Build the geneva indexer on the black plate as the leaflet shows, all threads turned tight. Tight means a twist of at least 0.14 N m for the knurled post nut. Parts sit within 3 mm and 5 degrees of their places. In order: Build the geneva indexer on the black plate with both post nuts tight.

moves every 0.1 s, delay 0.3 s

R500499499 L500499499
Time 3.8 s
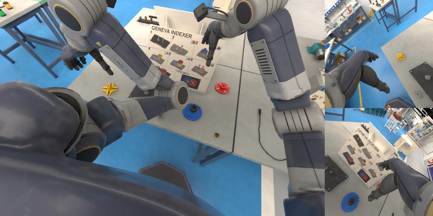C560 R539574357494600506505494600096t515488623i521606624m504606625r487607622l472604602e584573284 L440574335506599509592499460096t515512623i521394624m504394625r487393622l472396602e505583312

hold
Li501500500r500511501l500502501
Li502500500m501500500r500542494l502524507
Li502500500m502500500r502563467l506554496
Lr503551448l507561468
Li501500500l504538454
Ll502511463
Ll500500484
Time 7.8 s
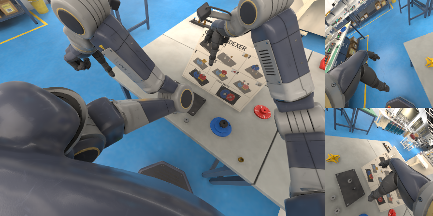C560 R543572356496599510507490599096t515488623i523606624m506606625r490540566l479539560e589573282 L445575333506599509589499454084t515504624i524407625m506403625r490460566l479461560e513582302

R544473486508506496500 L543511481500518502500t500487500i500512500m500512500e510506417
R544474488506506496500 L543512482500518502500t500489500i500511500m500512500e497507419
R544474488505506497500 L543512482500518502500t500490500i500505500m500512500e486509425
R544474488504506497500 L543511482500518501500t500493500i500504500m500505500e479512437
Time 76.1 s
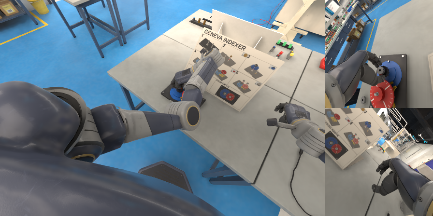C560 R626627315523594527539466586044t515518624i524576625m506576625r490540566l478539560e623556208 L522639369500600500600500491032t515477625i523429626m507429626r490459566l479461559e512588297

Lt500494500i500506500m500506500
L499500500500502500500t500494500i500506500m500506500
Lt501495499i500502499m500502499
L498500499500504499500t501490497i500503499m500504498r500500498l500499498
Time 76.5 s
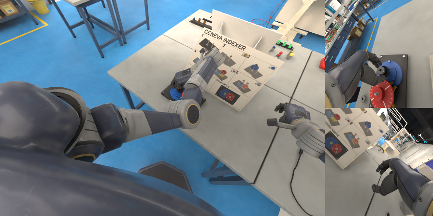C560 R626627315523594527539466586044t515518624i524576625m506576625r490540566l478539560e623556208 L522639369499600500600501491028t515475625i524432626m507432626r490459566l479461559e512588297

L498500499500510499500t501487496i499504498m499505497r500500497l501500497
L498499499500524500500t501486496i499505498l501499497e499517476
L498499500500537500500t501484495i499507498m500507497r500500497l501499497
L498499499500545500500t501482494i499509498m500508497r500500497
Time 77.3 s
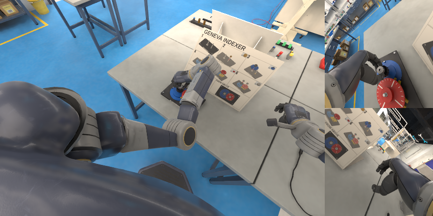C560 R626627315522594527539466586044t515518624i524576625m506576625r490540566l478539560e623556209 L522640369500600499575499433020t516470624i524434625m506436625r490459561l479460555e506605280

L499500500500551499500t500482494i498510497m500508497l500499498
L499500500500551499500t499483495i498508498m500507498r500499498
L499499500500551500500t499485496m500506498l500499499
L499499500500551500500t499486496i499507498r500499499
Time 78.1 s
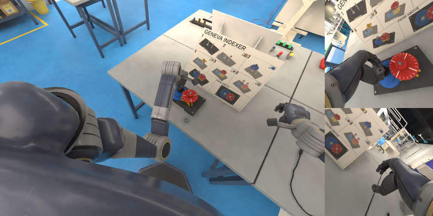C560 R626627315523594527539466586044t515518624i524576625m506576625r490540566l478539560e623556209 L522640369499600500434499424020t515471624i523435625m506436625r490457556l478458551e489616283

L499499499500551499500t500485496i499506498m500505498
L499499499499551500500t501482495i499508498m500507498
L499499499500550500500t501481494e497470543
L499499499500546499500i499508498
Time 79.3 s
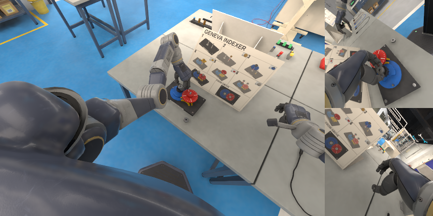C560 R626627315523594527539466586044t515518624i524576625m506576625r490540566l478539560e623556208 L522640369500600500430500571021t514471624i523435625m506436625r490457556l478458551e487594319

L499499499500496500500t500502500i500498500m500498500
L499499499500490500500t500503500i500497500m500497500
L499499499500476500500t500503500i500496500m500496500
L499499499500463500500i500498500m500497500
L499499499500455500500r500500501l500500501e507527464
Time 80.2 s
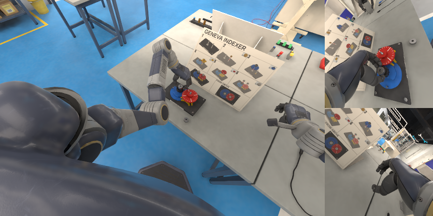C560 R626627315523594527539466586044t515518624i524576625m506576625r490540566l478539560e623556208 L523639369500600499400500506030t514476624i524431625m506431625r490458557l478459552e490608302

L499499499500449500500m501499500r500500502
L499499499500449500500l501500502
L499500500500449500500r500500502
L500500500500449501500r500500502l500500502e513496480
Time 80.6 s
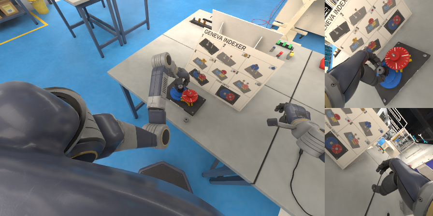C560 R626627315523594527539466586044t515518624i524576625m506576625r490540566l478539560e623556208 L522640369500600499425500434032t515477624i524430625m506430625r490459562l478461556e490616284

L500500499500449501500r500500502l500500502
L501500499500449501500r500500502
L500500500500449501500
L500499500500449501500r500501501
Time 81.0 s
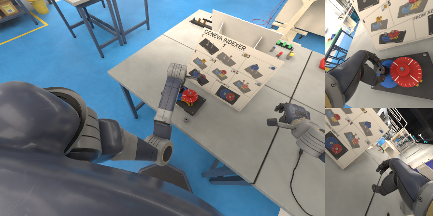C560 R626627315523594527539466586044t515518624i524576625m506576625r490540566l478539560e623556209 L522640369501600499494499400032t515477624i524430625m507429625r490459564l478461559e494615275

L499499499500448501500
L499499500500448501500
L500498500499449501500
L499498500499453501500
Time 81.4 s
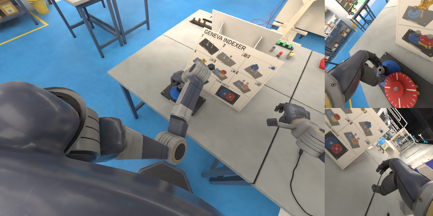C560 R626627315523594527539466586044t515518624i524576625m506576625r490540566l478539560e623556209 L522640369501600500566499425032t515477624i524430625m507429625r490460566l478461559e506605279

L498498500500460501500
L498498499500476500500
hold
hold
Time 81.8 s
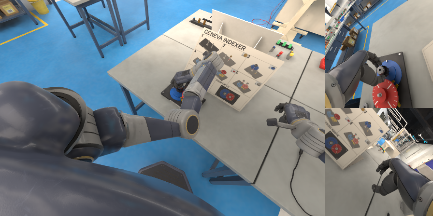C560 R626627315523594527539466586044t515518624i524576625m506576625r490540566l478539560e623556208 L522640369499600500599501486032t515477624i524430625m507429625r490460566l478461559e512589296

hold
Lt500496500i500503500m500504500
L499500500500501500500t500495500i500504500m500505500
Lm500505500
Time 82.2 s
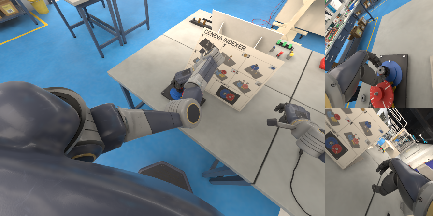C560 R626627315523594527539466586044t515518624i524576625m506576625r490540566l478539560e623556208 L522639369500600500600500493032t515477624i524430625m507429625r490460566l478461559e512588298

L499499500500502500500t500496500i500504500m500504500
L498499500500505499500t500494499i500502500m499502499
L498500499500510499500t502481494i499508498m499508496r500500498l501500498e502506489
L499500499500524500500t503470488i498513496m499514494r500500497
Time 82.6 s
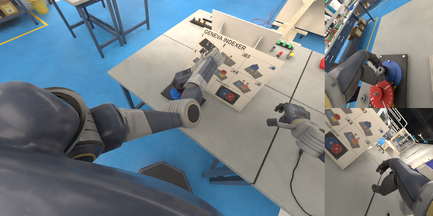C560 R626627315523594527539466586044t515518624i524576625m506576625r490540566l478539560e623556208 L522640369499600500600501491024t515473624i524434625m507434625r490460566l478461559e512588298

L498500499500537500500t502474490i498511496m500511495r500500497l501500497
L498500499501546500500i498512496m500512496r500500497
L498499500501550500500t501477492r500500497l500500498
L498499500500551500500t501479493i499511497m500511497r500500497l500500498e477530472
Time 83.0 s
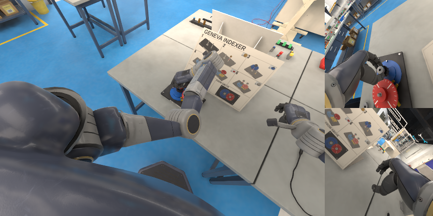C560 R626627315522594527539466586044t515518624i524576625m506576625r490540566l478539560e623556208 L522640369500600499590499457020t516470624i523435625m506436624r490460563l479461557e511596287

L498500500500551500500t500481494i499510498m500510497r500500497l500500498
L498500500500551500500t500483495i499508498m500508497r500500497l500499498
L499500500500552500500t500485495i499506498m500507497l500499498
L499500500500552499500t499488497i499505499m500505498r500499498l500499498
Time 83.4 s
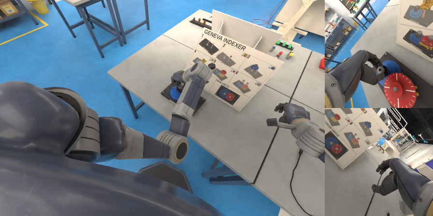C560 R626627315522594527539466586044t515518624i524576625m506576625r490540566l478539560e623556209 L522640369500600500535500406020t516471624i524436625m506436625r490460560l479460555e501610275

L499500500500551499500t499489497i499504499m500504498l500499498
L499500499500551499500t499490497
L499500499499552499500r499499499l500499499e498495530
L499500500499552499500t500489497
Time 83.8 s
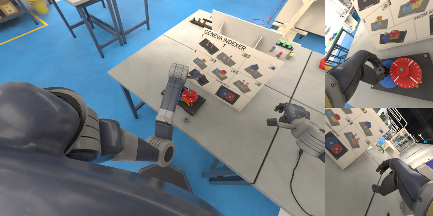C560 R626627315523594527538466586044t515518624i524576625m506576625r490540566l478539560e623556209 L522640369499600500459500409021t515472624i524435625m506436625r491459557l478459552e492616277

L499500500499552499500t500486496i499506498m500507498r499499499
L499500499499552499500t500483496i499507498m500507498r500498499
L499499499499552499500t500482495m500508498e500475546
L499499500499552500500i499507498m500508497
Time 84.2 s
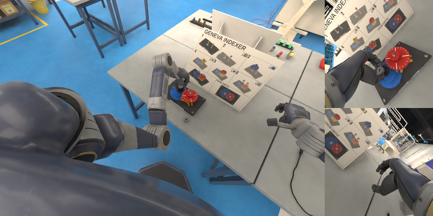C560 R626627315523594527539466586044t515518624i524576625m506576625r490540566l478539560e623556209 L522640369499600501406499465021t515472624i523435625m506435625r490459556l478458551e490613292

L500499500499551500500t501484495
L499499499500547499500t500485496i499506499m500506498
L499499499500541499500t500486496
L499499499499524500500t500487496i499505498m500505498
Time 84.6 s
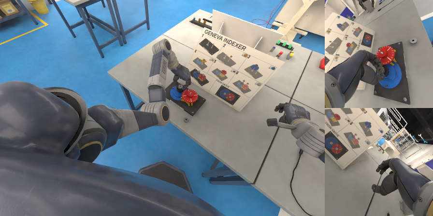C560 R626627315523594527538466586044t515518624i524576625m506576625r490540566l478539560e623556208 L523640369499600500409499542020t515471624i523436625m506436625r490457556l478458551e489602311

L499499499499508500500t500488497i499505498
L499499498500501500500t499490498i500504499m500504499
Lt499489497
Lt500487496i499505498m500505498
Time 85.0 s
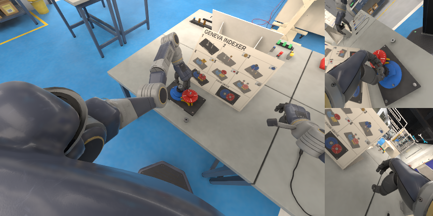C560 R626627315523594527539466586044t515518624i524576625m506576625r490540566l478539560e623556208 L522640369500600500432500573021t515472624i523435625m506436625r490457556l478458551e487593319

L499500499t500490498i499504499m500504499
Lt500497500i500501500m500501500
L499499499500499500500t500501500i500499500m500499500
L499500499500496500500t500502500i500498500m500498500
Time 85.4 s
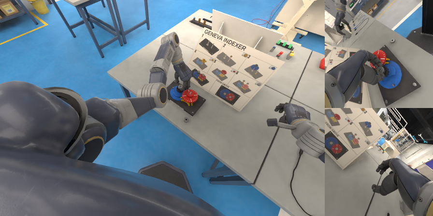C560 R626627315523594527539466586044t515518624i524576625m506576625r490540566l478539560e623556208 L522640369500600500432500573021t515472624i523436625m506436625r490457556l478458551e487594319

L499500499500490500500t500503500i500496500m500497500
L499500499500476500500t500504500i500495500m500495500
L499499499501462500500i500497500e506526471
L499500499501453500500r500502504l501502502
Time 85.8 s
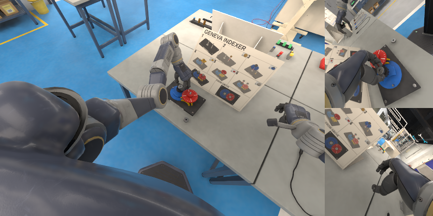C560 R626627315523594527539466586044t515518624i524576625m506576625r490540566l478539560e623556208 L522640369500600500426500568026t514474625i524433625m506433626r490457556l478458551e487595318

L499500499500449500500r500501504l500501503
L498500499500447500500t501500500i500499500r500502507l501502506e505524457
L498499500500447500500l500501504
L499499500500448500500r500500504
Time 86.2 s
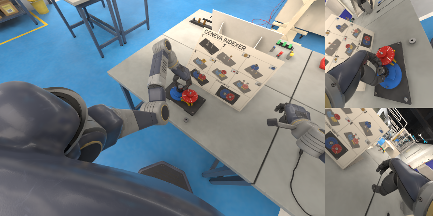C560 R626627315523594527539466586044t515518624i524576625m506576625r490540566l478539560e623556208 L523640369500600500400500507033t514477625i524430625m506429625r490459559l478460553e490608302

L499500500500448500500r500500502l500500502
L499500499500447500500r500500502e503507465
L500499499501447500500
L500499500501447501500r500500501l500500501
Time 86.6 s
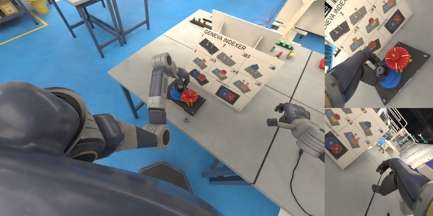C560 R626627315522594527539466586044t515518624i524576625m506576625r490540566l478539560e623556208 L522640369500600499426499433033t515477625i524429625m506429625r490459564l478461557e490616284

L500500500500447501500
L501500500500448501500
L500500499500448501500l501500501
L500499499500447501500
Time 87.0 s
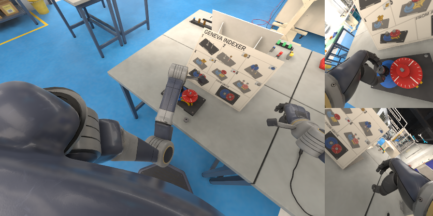C560 R626627315523594527539466586044t515518624i524576625m506576625r490540566l478539560e623556209 L522640370501600500498500400033t515477625i524429625m506429625r490459565l478461559e495615274

L500499500500447501500
L500498500499447501500
L499498500499447500500
L499498500500451500500
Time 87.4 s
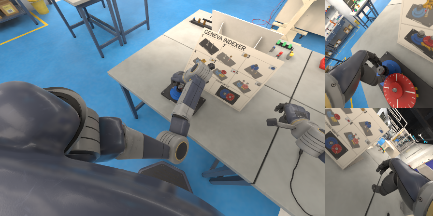C560 R626627315523594527539466586044t515518624i524576625m506576625r490540566l478539560e623556209 L522641369501600500571500429033t515477625i524429625m506429625r490459566l479461560e507604280

L498498500500459501500
L498498499500476501500
L498498499500492500500
hold
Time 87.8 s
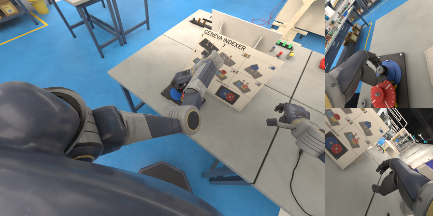C560 R626627315523594527539466586044t515518624i524576625m506576625r490540566l478539560e623556208 L522640369500600500600500494033t515477625i524429625m506429625r490459566l479461560e512587298

hold
Lt500495500i500503500m500505500
L499500500500501499500t500494500i500504500
Lt500494500i500504500m500505500
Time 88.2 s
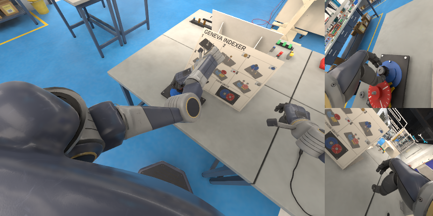C560 R626627315523594527539466586044t515518624i524576625m506576625r490540566l478539560e623556208 L522640369499600500600501502033t515477625i524429625m506429625r490459566l479461560e512585301

L498499499500502500500i500504500m500503500
L498499499500505500500t500495499i500501500m500503499
L498500499500510500500t501486496i499504499m500506498r500500498l500500498e503505489
L498500499500523500500t501483495i499505498m500507497r500500497
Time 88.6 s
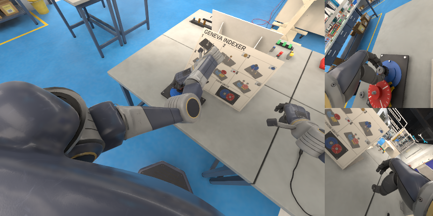C560 R626627315523594527539466586044t515518624i524576625m506576625r490540566l478539560e623556208 L522640369500600500600500500024t515473625i524434625m506434626r490459566l479461560e512586300

L498500499500537500500t501486496m500506498l501500497
L498500499500545500500t500486496i500506499m500507498r500500497
L498499499500549500500t500485496r500500497l501500498
L498500500501551500500t499483495i499507499m500508497l500500498e479533467
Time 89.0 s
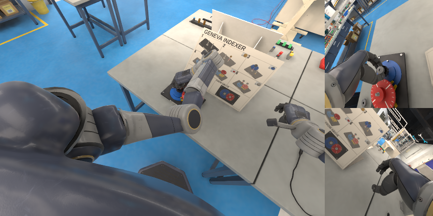C560 R626627315522594527539466586044t515518624i524576625m506576625r490540566l478539560e623556208 L522640369500600499594500466020t516470624i523435625m506436625r490459563l479461557e512594289

L499500500501552500500t499485495r500500497l500500498
L499500500500551500500t499487496i499504498m500506497l500500498
L499500500500551500500t498490497i499503499m500505498r500499497l500499498
L499500500500551499500t498491497m500504498l500499498
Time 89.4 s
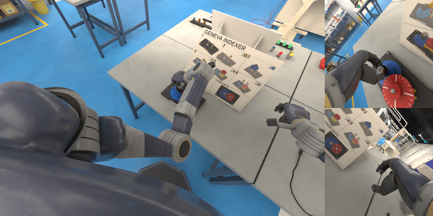C560 R626627315522594527539466586044t515518624i524576625m506576625r490540566l478539560e623556209 L522640369500600500544500410020t516470624i524435625m506436625r490460560l479460555e503608275

L498499500500551499500t499489497m500505498l500499498
L498500500500551500500t499487497i500504499r499499498
L499500500500551500500t499486496i500505499m500506498l500499499
L499500500499551499500r499499499e500492533
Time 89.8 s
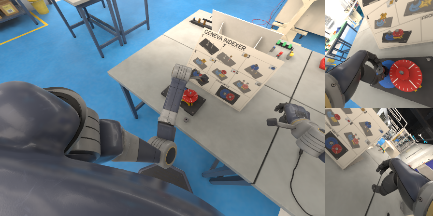C560 R626627315523594527538466586044t515518624i524576625m506576625r490540566l478539560e623556209 L522640369500600500468500405021t516471624i523435625m506436625r490459557l479459552e493616276

L499499500499552499500r500499499
L500499500500552499500t499487497
L500499500499552499500t499488497i499504499
L500499499499552500500t499489497i499503499m500505498e499474546
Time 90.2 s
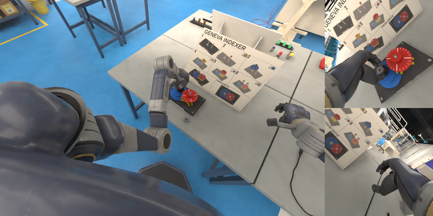C560 R626627315523594527539466586044t515518624i524576625m506576625r490540566l478539560e623556209 L522640369499600500411499455020t516471624i524435625m506436625r490458556l478458551e491613289

L499499499499551500500t499489497i499502499m500504499
L499499499499547500500t499490497m500503499
L499499499499540500500
L498499499499524500500
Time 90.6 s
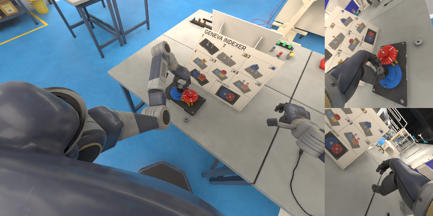C560 R626627315523594527539466586044t515518624i524576625m506576625r490540566l478539560e623556208 L523640369500600501405499531021t515472625i523436625m506436625r490457556l478458551e490604308

Lt498487496i500504499m500505498
Lt499486496i500505499m500506498
Lt499484496i499506499m500507498
Lt499488497i499504499m500505498
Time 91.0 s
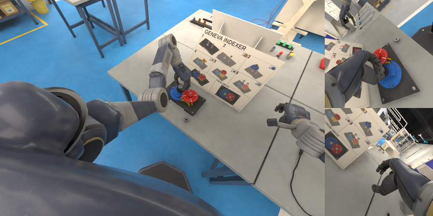C560 R626627315523594527539466586044t515518624i524576625m506576625r490540566l478539560e623556208 L522640369500600500423500564021t516471624i523435625m506436625r490457556l478458551e488597316

Lt500496499i500501499m500502499
L500499499t500501500i500499500m500499500
L500499499500496500500t500502500i500498500m500498500
L499498499500490500500t500503500i500496500m500496500
L499499499500479500500t500503500i500496500m500496500
L499500498500469500500i500498500
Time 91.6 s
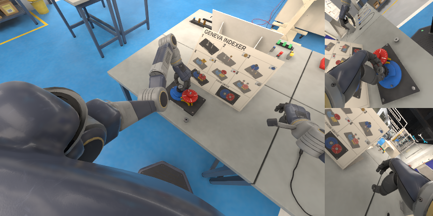C560 R626627315523594527539466586044t515518624i524576625m506576625r490540566l478539560e623556208 L522640369500600500423500563023t516473625i524434625m506435625r490457556l478458551e488597316

L498500499500462500500e507521469
L498499499500458500500t500501500m500499500r500502503l500501503
L499499499500457500500m500499500r500502506
L499500499500457500500i500499501r500501504l501502506
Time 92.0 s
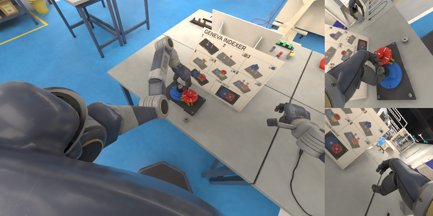C560 R626627315523594527539466586044t515518624i524576625m506576625r490540566l478539560e623556208 L523640369500600500405500531030t516476624i524431625m506431625r490457556l478458551e490605306

L499500500500457500500r500500503
L499500500500457500500i500499500r500499504l500500503e502512466
L499499499500460500500l500500502
L499499499500466500500r500500502l500500502
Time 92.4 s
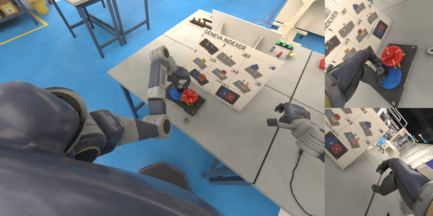C560 R626627315523594527539466586044t515518624i524576625m506576625r490540566l478539560e623556208 L522640369500600500406500466031t516476624i524430625m506430625r490459561l479460556e491613290

L499499500501480500500r500500502
Lr500501501
Lr500501501
Lr500501501
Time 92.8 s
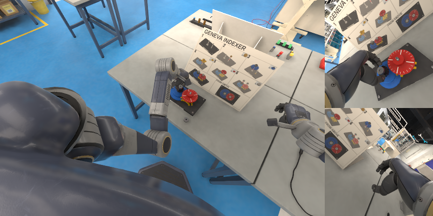C560 R626627315522594527539466586044t515518624i524576625m506576625r490540566l478539560e623556209 L522640369500600500438500422031t516476624i524430625m506430625r490459564l478461559e491616280

Lt499496500i500503500m500504500
L500500499t499490500i500511500m500511500
L500500499499501500500t500496499i500501500m500502499
Lt501486496i499505499m500505498r500500498l501500499
